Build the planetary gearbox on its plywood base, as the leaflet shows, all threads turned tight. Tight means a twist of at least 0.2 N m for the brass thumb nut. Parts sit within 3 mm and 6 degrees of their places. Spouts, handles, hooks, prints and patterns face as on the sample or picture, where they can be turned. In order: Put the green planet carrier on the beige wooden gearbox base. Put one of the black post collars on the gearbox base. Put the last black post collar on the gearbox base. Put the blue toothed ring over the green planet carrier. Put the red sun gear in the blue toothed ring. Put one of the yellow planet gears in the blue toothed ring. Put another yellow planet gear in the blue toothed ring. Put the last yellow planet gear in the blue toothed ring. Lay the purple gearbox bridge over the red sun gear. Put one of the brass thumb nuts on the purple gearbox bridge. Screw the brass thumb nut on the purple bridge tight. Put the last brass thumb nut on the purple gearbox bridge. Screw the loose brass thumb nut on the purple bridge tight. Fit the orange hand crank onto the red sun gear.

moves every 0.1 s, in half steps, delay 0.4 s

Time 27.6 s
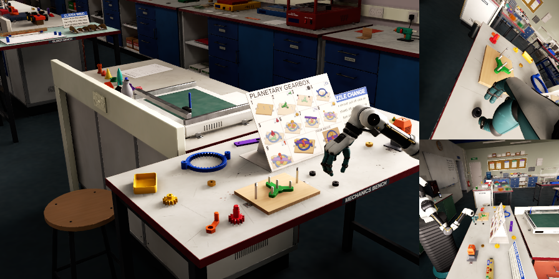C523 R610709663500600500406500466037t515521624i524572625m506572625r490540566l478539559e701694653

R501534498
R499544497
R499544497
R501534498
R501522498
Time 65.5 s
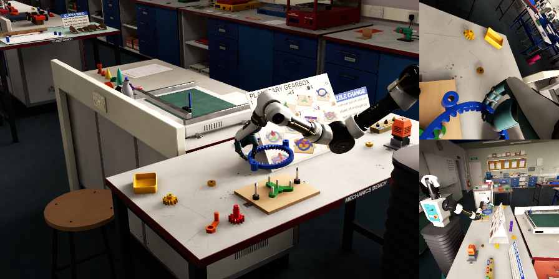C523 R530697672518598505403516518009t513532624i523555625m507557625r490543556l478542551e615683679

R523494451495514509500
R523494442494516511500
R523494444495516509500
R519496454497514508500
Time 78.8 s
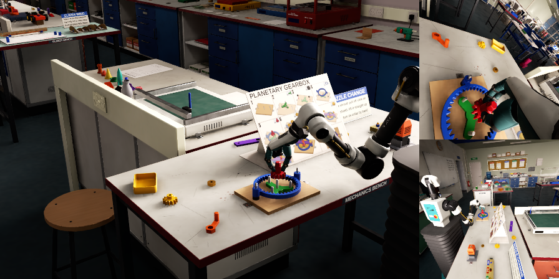C523 R555698648500600500402500522016t515532624i524562625m506563626r490543556l478542551e637701662

R503506497
R503508497
R503508499
R503508499
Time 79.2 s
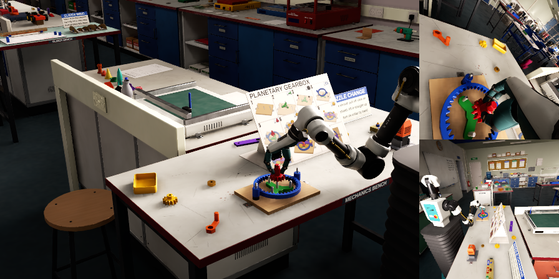C523 R554701649500600501402500521016t515532624i524562625m506563626r490543556l478542551e638702663

R503508499
R503508499
R503508499
R501508498
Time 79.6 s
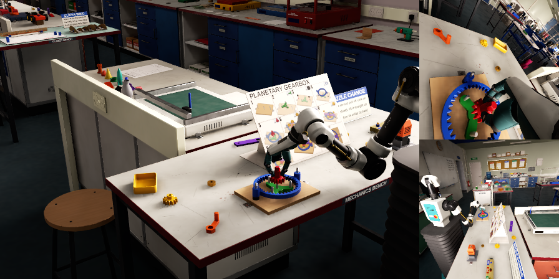C523 R554703649500600501402500521016t515532624i524562625m506563626r490543556l478542551e639702663

R501508498
R503508499
R503508499
R503508499
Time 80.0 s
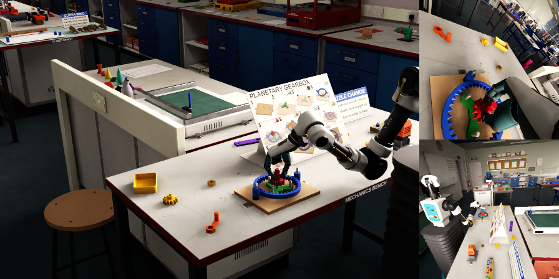C523 R555705649500600501402500521016t515532624i524562625m506563626r490543556l478542551e641703663

R503508499
R503506499
hold
hold
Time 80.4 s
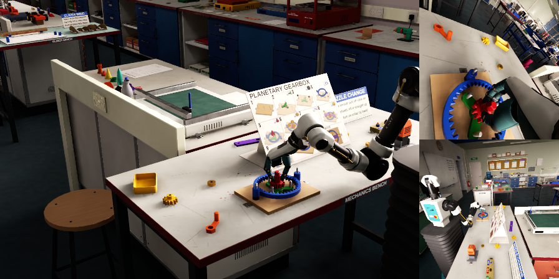C523 R554708649500600501402500521016t515532624i524562625m506562626r490543556l478542551e642703664

hold
Rt500503499i500499499m500498499
Rt500499500i500499500m500499500
Rt500498500i500502500m500502500
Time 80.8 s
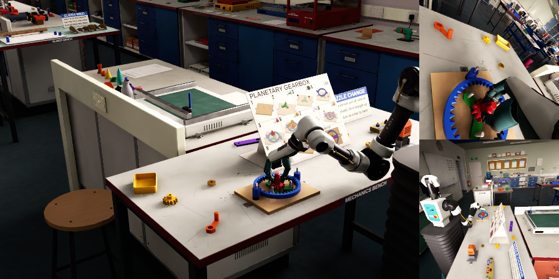C523 R555709649500600501402500521016t515532624i524562625m506562626r490543556l478542551e643704664

Rt500496500i500505500m500504500
Rt500494500i500508500m500508500r500499502l500499501
Rt500494500i500505500r500496503l501497503
Rm500504499r500499505l501498505
Rr500499503l500499504
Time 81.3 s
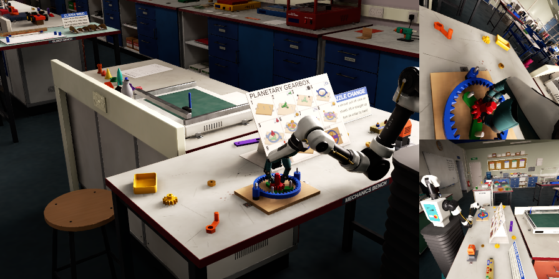C523 R555709649500600501402500521022t515529624i524566625m506565626r490543556l478542551e643704664

Rr500501505
Rm500499500l500500503
Rl500501503
Rr500500502l501500502
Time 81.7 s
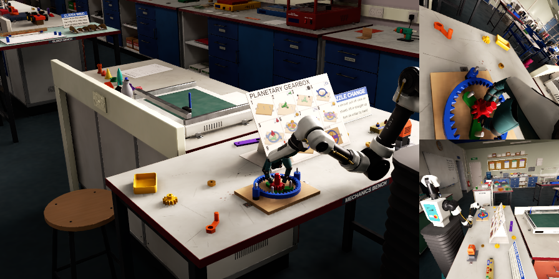C523 R555709649500600501402500521031t515524624i524569625m506571625r490541561l478539555e643704664

Rl501500502
hold
Rr500499501
R499486497t500498500i499502500m500502500
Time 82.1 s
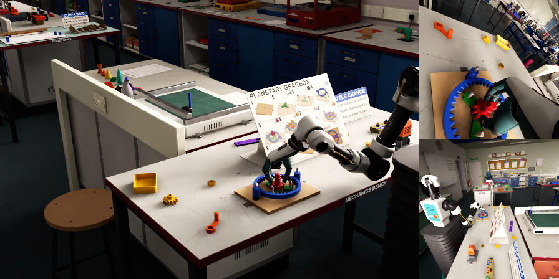C523 R555709649500600501402500521031t515524624i524569625m506570625r490541565l479540558e643704664

R496466499501498503500r500499501
R491442497503496509500
R483422494508492515500
R475408492508490520500
R471398492509490524500
R468394494510490527500
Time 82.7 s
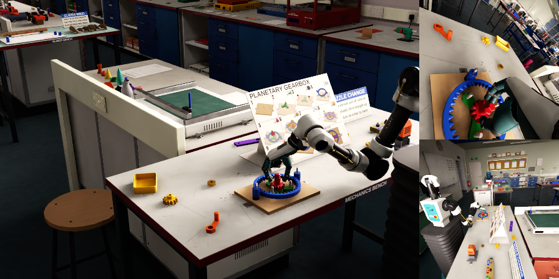C523 R554705649499600501402498520034t515522624i523571625m506571625r490540566l479540559e640703663

R468390494510488528500
R469392492510488528500
R468390494508490528500
R468392494508490528500
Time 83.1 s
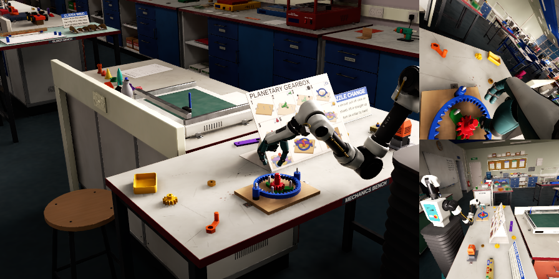C523 R547686648483598507402483513035t515522624i523571625m506572625r490540566l479540559e631698658

R468390494508490528500
R470394494506492527500
R470390494504492527500
R470390494503490528500
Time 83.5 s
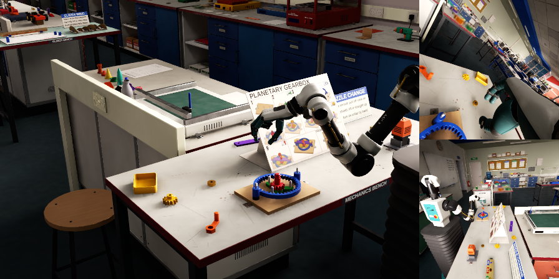C523 R539664647464593511407463504035t515522624i523571625m506572625r490540566l479540559e621692653

R470392494503490528500
R470392494503492528500
R470392494501492528500
R472400495499494527500
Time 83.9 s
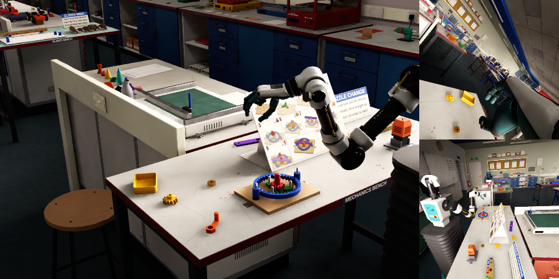C523 R532641646446584512416446496035t515522624i523571625m506572625r490540566l479540559e612683651

R476408496500494525500
R480422496499494521500
R484436497501496517500
R491456497501498511500
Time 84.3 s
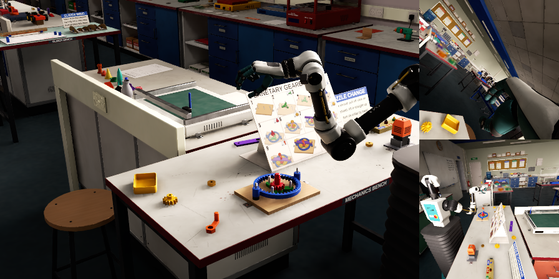C523 R524619645430571509428431490035t515522624i523571625m506572625r490540566l479540559e604673650

R499478497500498506500
hold
hold
hold
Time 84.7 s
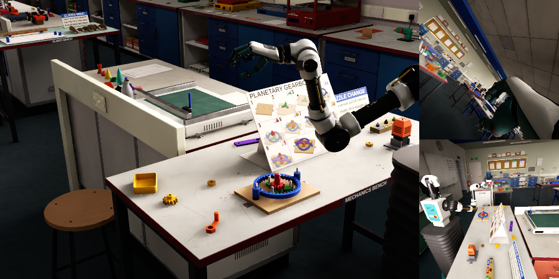C523 R519605645421561507438422488035t515522624i523571625m506572625r490540566l479540559e600666649

hold
hold
R504496499
hold
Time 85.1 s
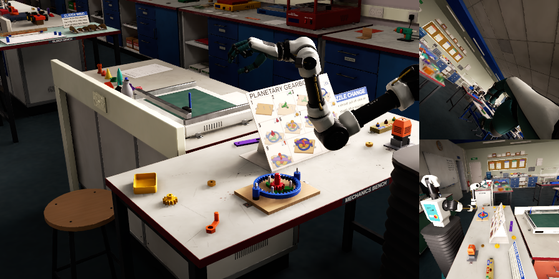C523 R519603645420560506440421488035t515522624i523571625m506572625r490540566l479540559e600666649

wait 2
B498499500
B492497498
B483495496
B474492494
B466489493
B458486491
B452485490
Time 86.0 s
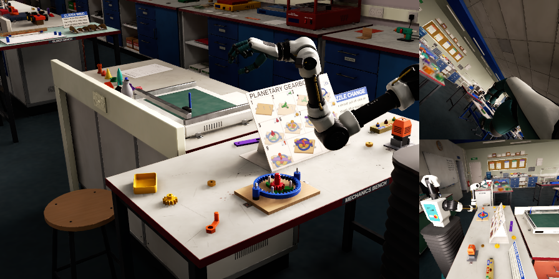C523 R521604648421560507439422488035t515522624i523571625m506572625r490540566l479540559e603666653

B447484489
B445483488
B442481487
B443481487
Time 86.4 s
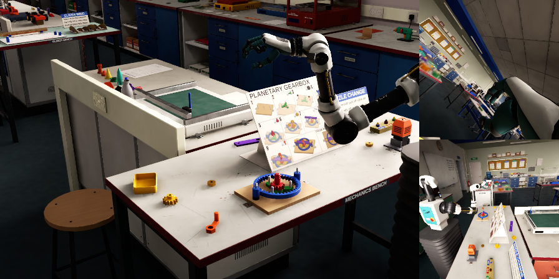C523 R535603665421560509439421489035t515522624i523571625m506572625r490540566l479540559e617666668

B442482487
B445483488
B449484489
B454485490
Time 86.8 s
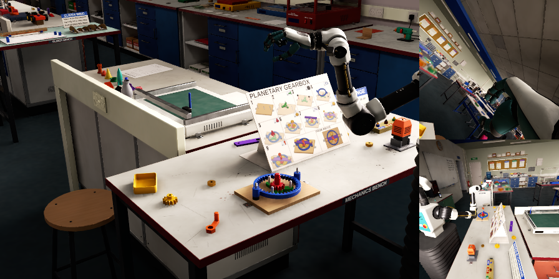C523 R556603687421560512439421492035t515522624i523571625m506572625r490540566l479540559e638666687

B459487491
B468490493
B476492495
B485495497
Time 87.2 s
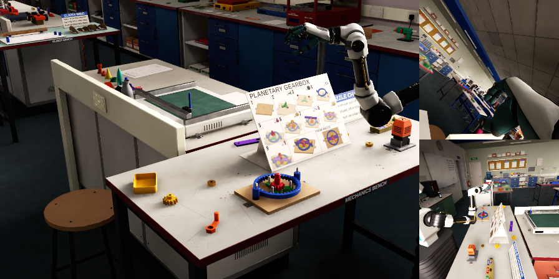C523 R576603708421560514439421494035t515522624i523571625m506572625r490540566l479540559e657666704

B493498498
hold
hold
hold
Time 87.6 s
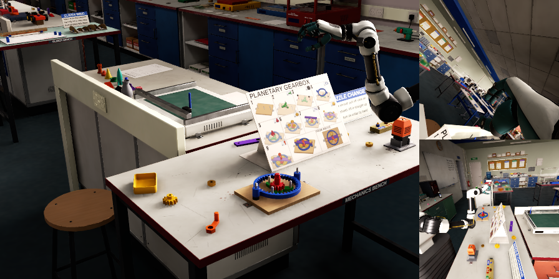C523 R587603718421560515439421495035t515522624i523571625m506572625r490540566l479540559e667666712

hold
hold
hold
hold
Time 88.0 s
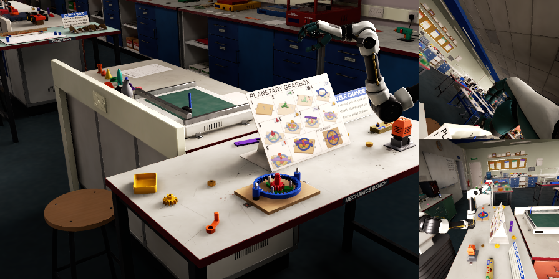C523 R585603717422560516439421495035t515522624i523571625m506572625r490540566l479540559e667666713

hold
hold
R503504499e500508506
R504518499e500524506
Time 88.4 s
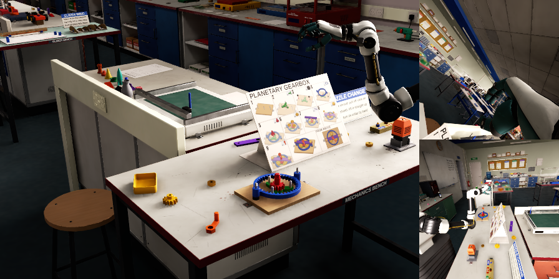C523 R586603718422560516439421495035t515522624i523571625m506572625r490540566l479540559e668666713

R504536499e498540506
R503548499e498552506
R501554498e500556506
R501548496e498552506
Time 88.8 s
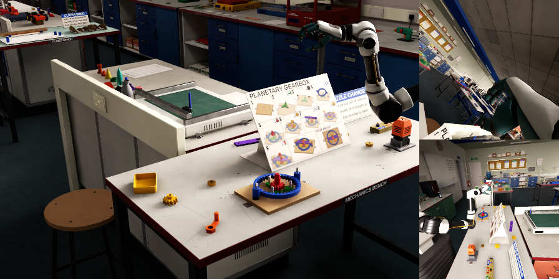C523 R586606718422560516439421495035t515522624i523571625m506572625r490540566l479540559e668668713

R503538497500500500500e494544504
R505534497e492542504
R504536499e494544506
R504538499e494546506
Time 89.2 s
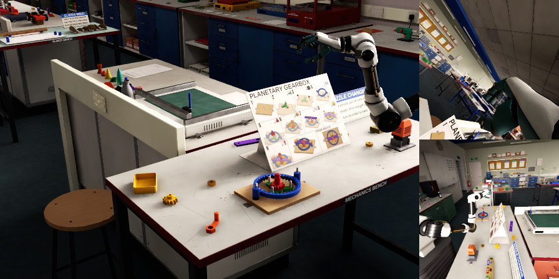C523 R585617718422560516439421495035t515522624i523571625m506572625r490540566l479540559e668680714

R504532499e490540505
R505518497e485528501
R507502498
hold
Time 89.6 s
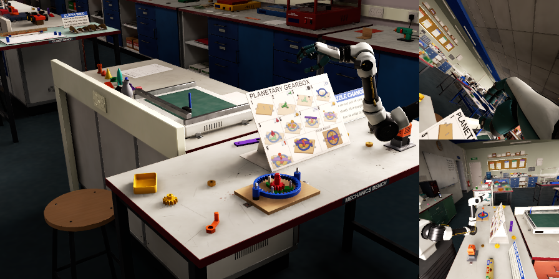C523 R586626718422560516438421495035t515522624i523571625m506572625r490540566l479540559e666689714

hold
hold
hold
R497498516500498494500
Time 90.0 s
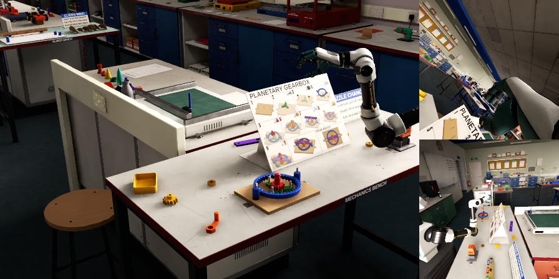C523 R586628718422560516439421495035t515522624i523571625m506572625r490540566l479540559e664692713

R493494535500496487500
R491488560502492480500
R488488576502490473500
R489490591501486471500
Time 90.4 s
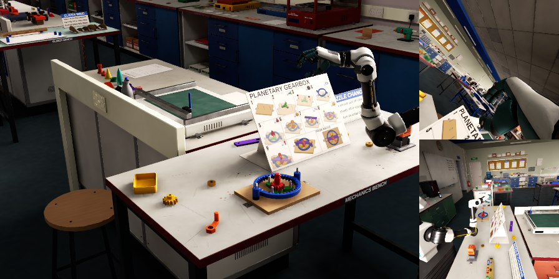C523 R586628719423561515437422494035t515522624i523571625m506572625r490540566l479540559e664692715

R492494601502484469500
R501500606501482471500
R507506607500480475500
R513514607499478479500
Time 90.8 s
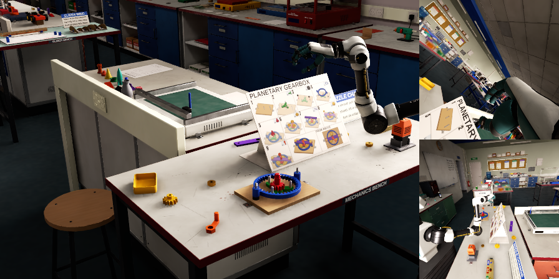C523 R583627734434574511425435489035t515522624i523571625m506572625r490540566l479540559e662681734

R519520603497476482500
R526526601495476484500
R527532597494476485500
R528540594496476486500
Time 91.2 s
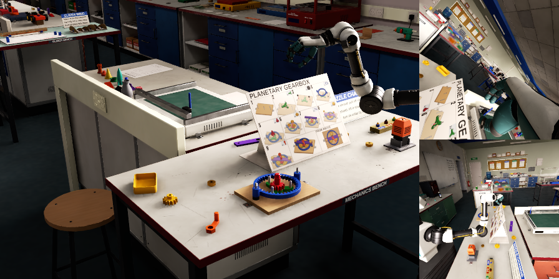C523 R584630756448585503416450477035t515522624i523571625m506572625r490540566l479540559e668669757

R529548590496478486500
R529556583496480486500
R526564580498482487500
R524574569498484487500
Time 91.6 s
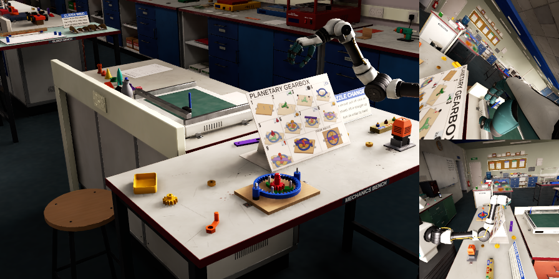C523 R589638777459591492416459464035t515522624i523571625m506572625r490540566l479540559e679662772

R519582557498488487500
R515592545501492485500
R509600530502496486500
R503604518504498487500
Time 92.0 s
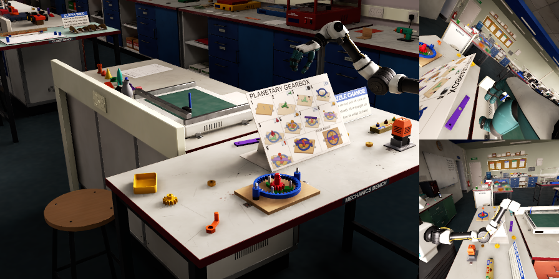C523 R595651794469594485418466454035t515522624i523571625m506572625r490540566l479540559e682657775

R501604511506502487500
R497602501506504489500
R498602499504506489500
R496594494504506489500
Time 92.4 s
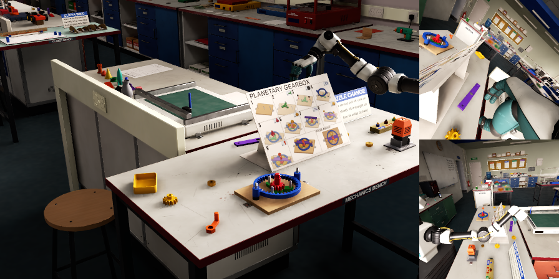C523 R596672802479597484417474451035t515522624i523571625m506572625r490540566l479540559e681658775

R495586490505506491500
R497570491504506493500
R501556492504506495500
R501536492501504496500
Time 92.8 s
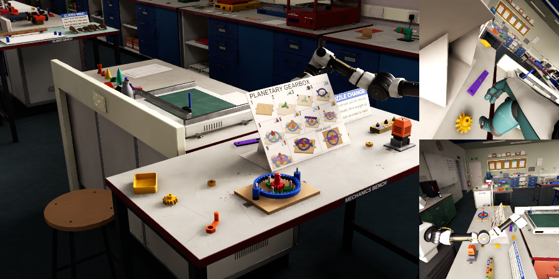C523 R594696803488599488413484453035t515522624i523571625m506572625r490540566l479540559e682665774

R503524492501502496500
R504508495
R506500496
hold
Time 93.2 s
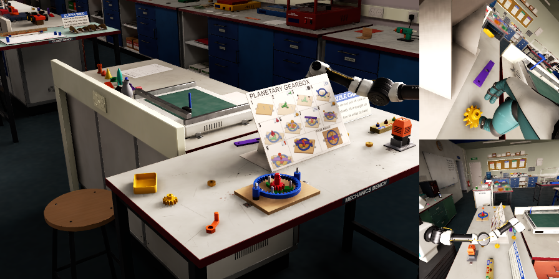C523 R593707803491599490411488455035t515522624i523571625m506572625r490540566l479540559e681670772

hold
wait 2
R509496492
hold
hold
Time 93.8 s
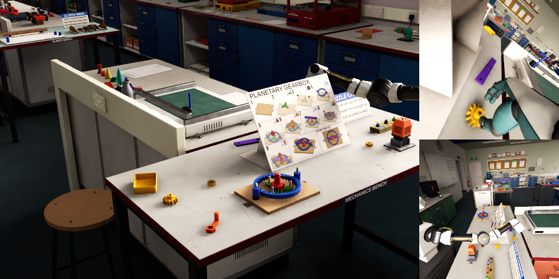C523 R593709802492599490411489456035t515522624i523571625m506572625r490540566l479540559e680670771

hold
hold
R508508496
R508522496
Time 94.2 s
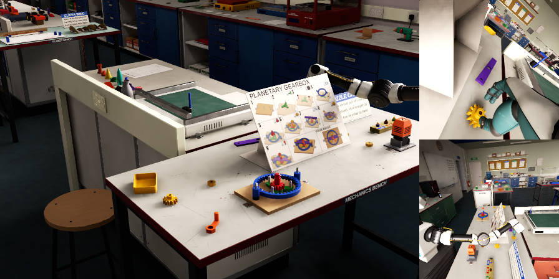C523 R593709802492599490411489456035t515522624i523571625m506572625r490540566l479540559e681671772

R509528497
R508526494
R508520496
R506512496
R506504496
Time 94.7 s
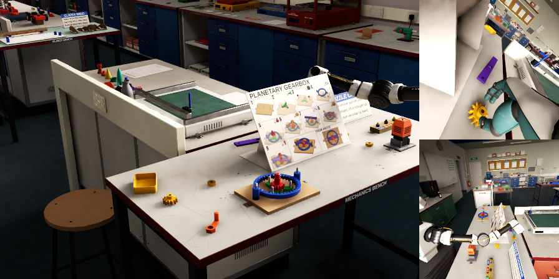C523 R594714802492599490411489456035t515522624i523571625m506572625r490540566l479540559e682672772

hold
hold
hold
Rt500511500i500489500m500489500
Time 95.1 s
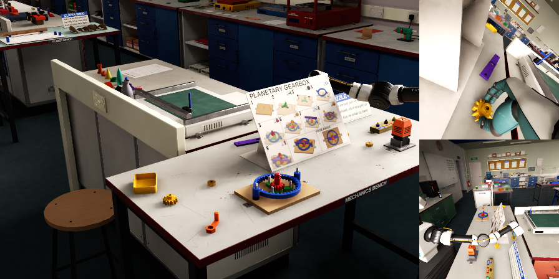C523 R594717802492599490411489456035t515522624i523571625m506572625r490540566l479540559e682673772

hold
Rt500511500i500489500m500488500
Rt500501499i500501499m500500499
Rt501507498i500501499m500500498r500500498l500500499
Rt501509497i499500499m500499498r500500497l500500497
